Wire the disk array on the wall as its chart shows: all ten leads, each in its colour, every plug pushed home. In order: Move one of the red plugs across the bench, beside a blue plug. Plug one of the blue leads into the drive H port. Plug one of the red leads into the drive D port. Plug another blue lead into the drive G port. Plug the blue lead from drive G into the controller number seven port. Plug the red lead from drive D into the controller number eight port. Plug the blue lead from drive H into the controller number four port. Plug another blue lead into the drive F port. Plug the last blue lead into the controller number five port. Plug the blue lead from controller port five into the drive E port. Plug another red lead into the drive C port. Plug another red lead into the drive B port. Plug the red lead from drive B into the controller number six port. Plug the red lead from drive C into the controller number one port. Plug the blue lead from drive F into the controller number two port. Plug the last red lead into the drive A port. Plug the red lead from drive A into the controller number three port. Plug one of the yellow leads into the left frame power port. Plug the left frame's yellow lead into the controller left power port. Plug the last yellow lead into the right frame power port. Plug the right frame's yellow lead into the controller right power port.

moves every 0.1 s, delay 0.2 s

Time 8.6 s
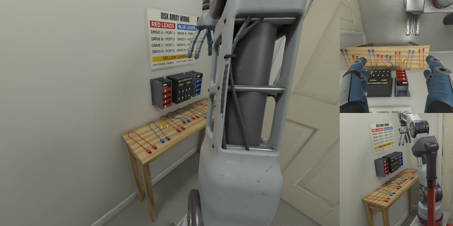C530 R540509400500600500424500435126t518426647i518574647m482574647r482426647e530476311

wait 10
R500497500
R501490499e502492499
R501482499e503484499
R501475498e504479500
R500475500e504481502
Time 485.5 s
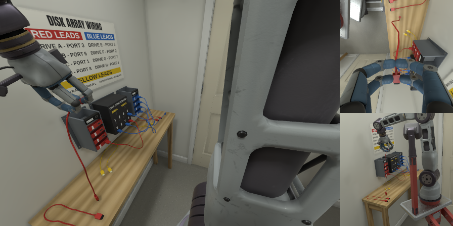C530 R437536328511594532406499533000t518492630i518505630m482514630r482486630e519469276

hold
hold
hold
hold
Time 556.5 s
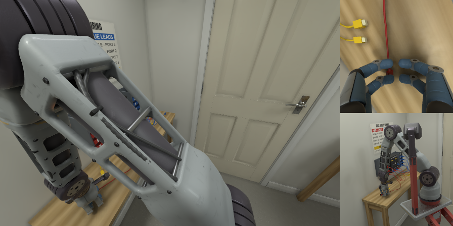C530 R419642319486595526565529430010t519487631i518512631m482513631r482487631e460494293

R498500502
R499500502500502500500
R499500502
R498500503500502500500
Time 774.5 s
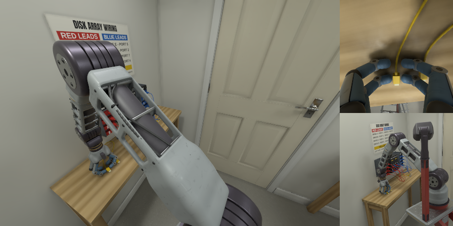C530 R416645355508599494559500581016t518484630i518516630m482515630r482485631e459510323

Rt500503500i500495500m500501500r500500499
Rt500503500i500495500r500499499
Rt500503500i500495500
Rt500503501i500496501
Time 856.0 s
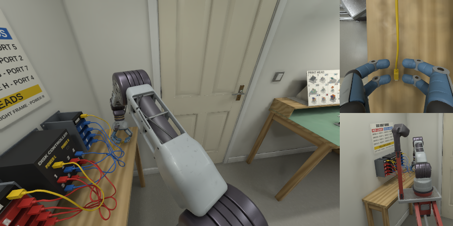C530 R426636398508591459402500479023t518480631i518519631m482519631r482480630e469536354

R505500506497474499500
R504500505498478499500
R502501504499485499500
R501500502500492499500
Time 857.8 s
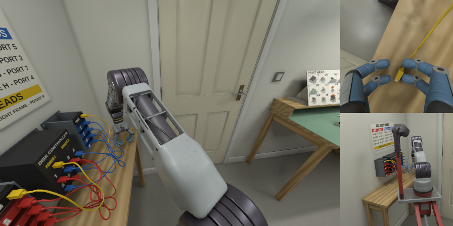C530 R429641397513598482419500442023t518480631i518519631m482519631r482480630e469523347

R500506496509500506500
R500506497506500505500
R500505499504500503500
R501505500502501502500
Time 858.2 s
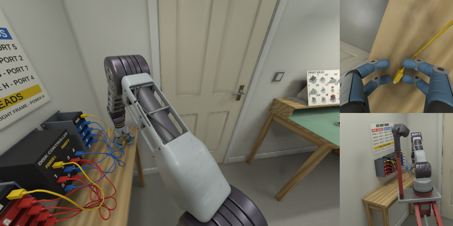C530 R429644396502600496419500442023t518480631i518519631m482519631r482480630e471517343

R500505500501500501500
hold
R500502500501500500500
Ri500501501
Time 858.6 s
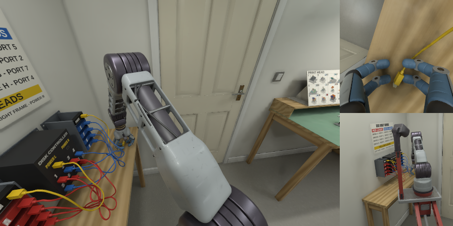C530 R429646396500600499419499442023t518480631i518519630m482519631r482480630e471517343

hold
hold
hold
Ri500501502
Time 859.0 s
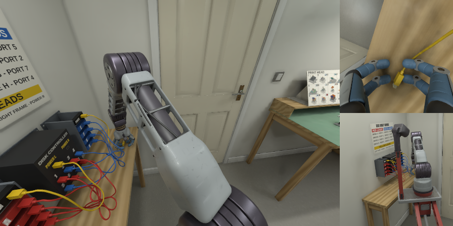C530 R429646396499600500418499442024t518480631i518520630m482519631r482480630e471517343

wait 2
R499502500
R498502500
R498502500
R498501500i500502502
R497501500i500503502
hold
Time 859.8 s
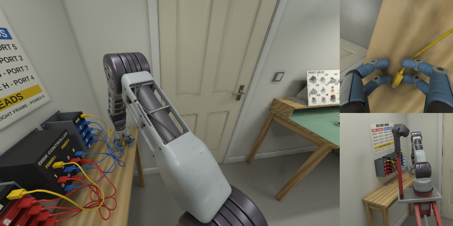C530 R428646396499600500419499442022t518480631i518518630m482519631r482480630e471517343

R498502500i500504502
R498502500
R498501500i500504503
R498501500i500505503
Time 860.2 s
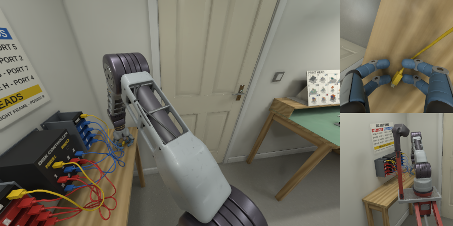C530 R428646396499600500419500442022t518480631i518518630m482519631r482480630e470517343

hold
hold
Ri500505502
hold
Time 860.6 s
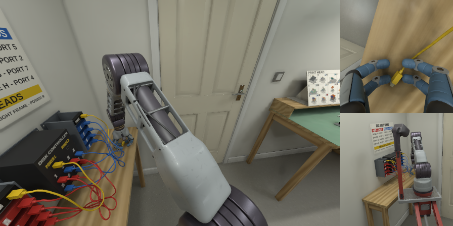C530 R427645396499600500418500442023t518480631i518519631m482519631r482480630e470517343

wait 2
R500501499499500499500
R500499500498500498500
R501495501495500496500
R502491502491500493500
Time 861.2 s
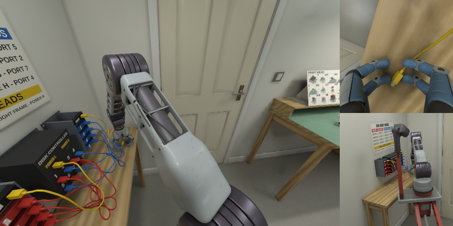C530 R427645396501600499419500442025t518480631i518522631m482519631r482480630e470518343

R502489504487500490500i500499499
R501488507484500488500i500497498
R501488509483500488500
R501488510483502489500i500498499
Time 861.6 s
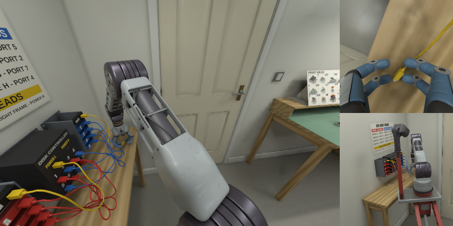C530 R428640397515597479418500442026t518480631i518522631m482519631r482480630e468525347

R499491508485508491500
R497495505488515493500i500499500
R496498500491523495500
R496501498493528497500
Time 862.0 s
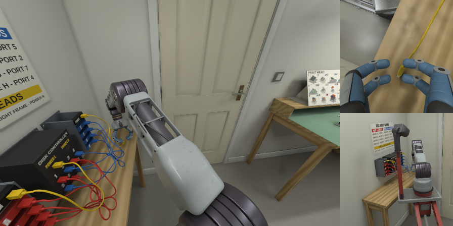C530 R428637399522589460413499451024t518480631i518520631m482519631r482480630e466542355

R496503496494526498500
R497505496495520499500
R498507495496511500500
R500508494498505500500
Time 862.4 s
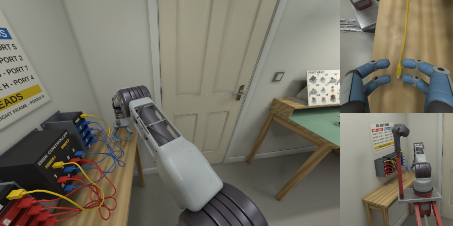C530 R426637398509585447401500484024t518480631i518520631m482519631r482480630e469547358

R500507495
R500504497499500500500
R500503499
hold
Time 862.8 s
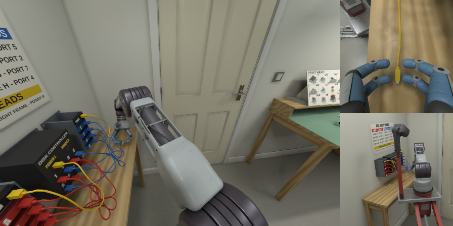C530 R426640396506583445401500488024t518480631i518520631m482519631r482480630e469547359

hold
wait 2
R499501499504501500500
R499502497508502501500
R499502495513502502500
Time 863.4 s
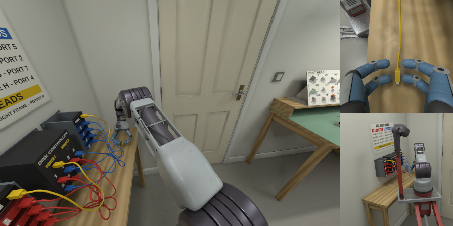C530 R426640396506583445401500488024t518480631i518520631m482519631r482480630e469546358

R499504494517503502500
R499503494516502501500
R499502496511502501500
R500501499506501500500
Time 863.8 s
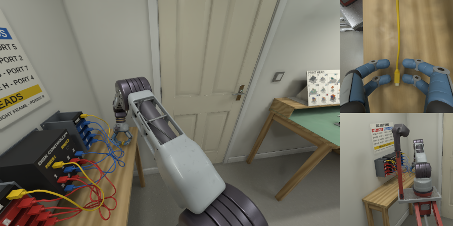C530 R425642394503592462400500492024t518480631i518520631m482519631r482480630e469532352

hold
hold
Rt500502500i500498500m500498500r500502500
Rt500505500i500495500m500495500r500505500
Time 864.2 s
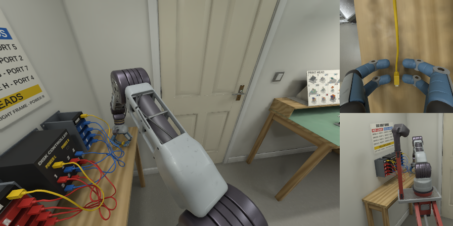C530 R425643394502595469400500493024t518480631i518520631m482519631r482480630e469529350

hold
Rt500504500i500495500m500495500r500505500
Rt500503500i500495500m500495500r500505500
Rt500503500i500495500m500495500r500505500
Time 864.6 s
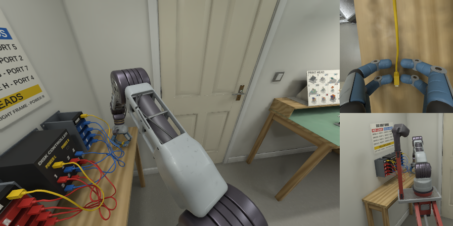C530 R425643394502595469400500493014t518485631i518515631m482515631r482485630e469529350

Rt500503500i500496500r500504500
Rt500501500i500499500m500499500r500501500
Rt500503497i500494496m500493495r500507495
Rt500508493i500486490m500483489r500516489
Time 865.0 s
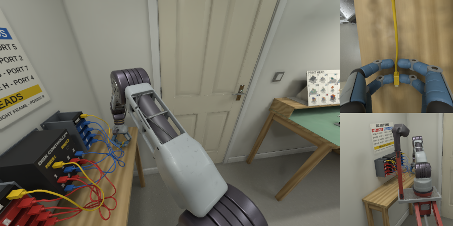C530 R425643394502595469400500493006t518488631i518510631m482512631r482488631e469529350

Rt500515490i500477484m500475482r500525482
Rt500514491i500479485m500473481r500527481
Ri500481487
R501496500499502500500t500511493i500483489m500475483r500525483
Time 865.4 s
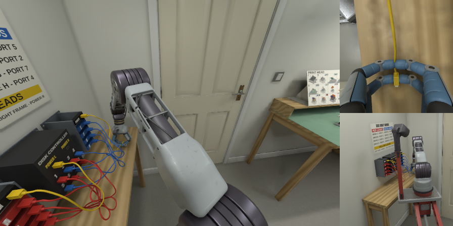C530 R425643394502595469400500493000t518493627i518504627m482511630r482489630e469529350

R503491501497506500500t500509495i500486491m500478486r500523486
R506484502493512500500t500507496i500489494m500481489r500519489
R510480502490518501500t500505498i500492496m500485492r500516492
R513480502488523502500t500503499i500495498m500488494r500513494
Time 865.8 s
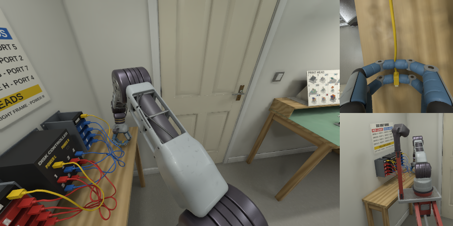C530 R426639394500593465400500501000t518493629i518504628m482511631r482489631e471528351

R515483502487526503500t500502499i500497499m500490495r500511495
R516488501486528504500t500502499i500498499m500491496r500509496
R518491501487530505500t500501500i500499500m500492497r500508497
R519495501487530507500m500493497r500507497
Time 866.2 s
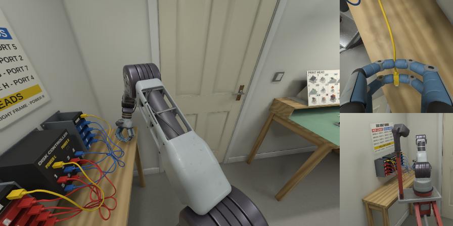C530 R432632394481586452407500537000t518492630i518505629m482511632r482489632e481525355

R521497501488529509500t500501499i500499500m500494497r500506497
R523502501488529511500t500501499i500499500r500506497
R525504501489529512500
R526510501489527513500t500501499i500499500m500495498r500506498
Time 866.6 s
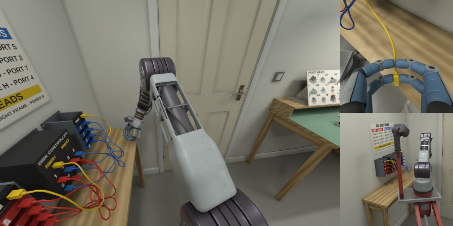C530 R439630394450573453430499572000t518491631i518506630m482511632r482488632e494520359

R525514500490524515500
R523521499491520516500i500500499r500505498
R520525498493516517500i500500499
R516529498494512516500
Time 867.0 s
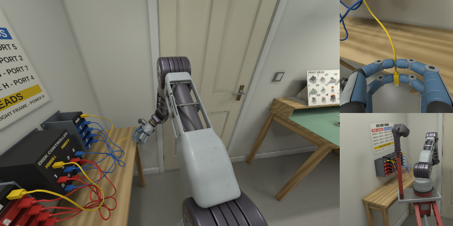C530 R448635395423553466460500591000t518490631i518507630m482511632r482488633e507523364

R512529498495508514500i500499500
R507528498496504511500
R504526499497501509500
R502524499498500507500t500501500
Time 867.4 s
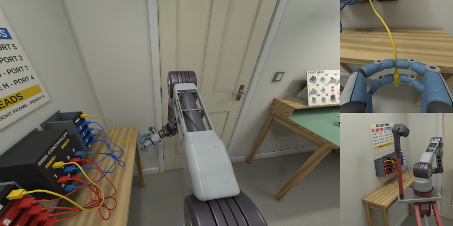C530 R453646394410534473472500596001t518490631i518507630m482511632r482488633e514538373

R501521499499500506500
R501516499499500505500
R501510500499500503500
R500505500
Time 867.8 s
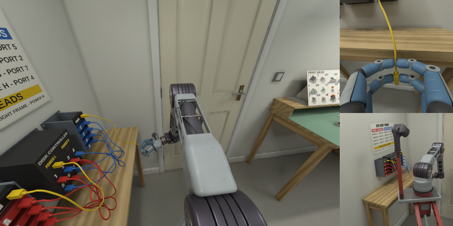C530 R454655394407525472471500596001t518490631i518507630m482511632r482488633e515551376

hold
hold
hold
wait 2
R499501500500500499500
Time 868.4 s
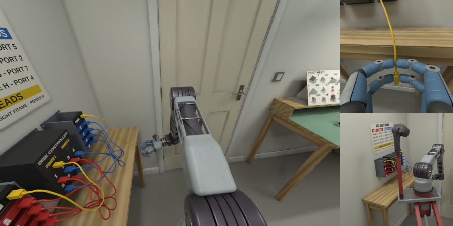C530 R454656394407524472471500596001t518490631i518507630m482511632r482488633e515552377

R498502499501500498500
R496504498501500497500
R495506498501500495500
R495507499501500494500
R495506498502501495500
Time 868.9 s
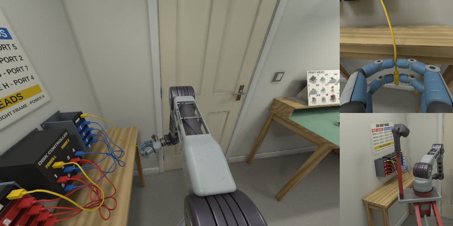C530 R452658393408529473471500596001t518490631i518507631m482511632r482488633e514551376

R495505498502501496500
R496504498501500497500
hold
R500501500500500499500
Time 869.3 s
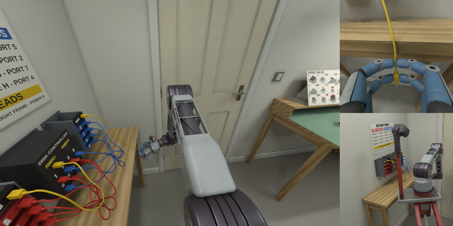C530 R450660393410535474472500596001t518490631i518508631m482511632r482488633e511550376

hold
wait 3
Rt500497499i500503500m500499498r500501498
Rt500492499i500509500m500506498r500495498
Rt500489500i500513500m500510498r500491498
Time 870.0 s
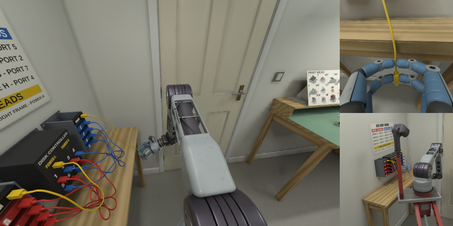C530 R450660393410536474472500596001t518490631i518508631m482511632r482488633e511549376

Rt500491500i500511500m500510499r500490499
Rm500506500r500494500
hold
hold
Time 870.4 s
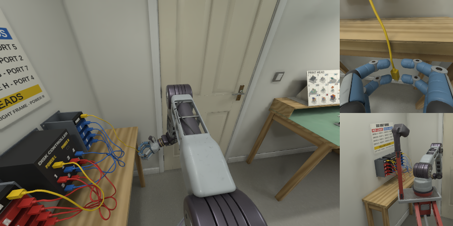C530 R450660393410536474472500596025t518479630i518520631m482520630r482479631e511549376

hold
hold
hold
hold
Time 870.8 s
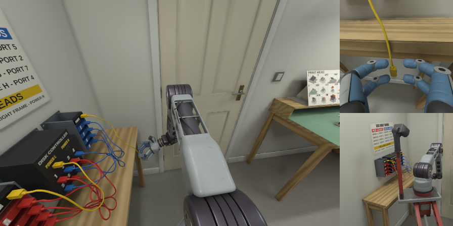C530 R450660393410536474472500596028t518478630i518521631m482522630r482478631e511549376

hold
hold
hold
hold
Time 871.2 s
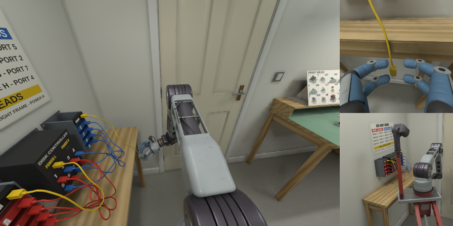C530 R450660393410536474472500596028t518478630i518521631m482522630r482478631e511549376

R499500499500501502500
R499499497500501504500
R498499495501502507500
R498499494501503509500
R496500494501503510500
R495499495501502510500
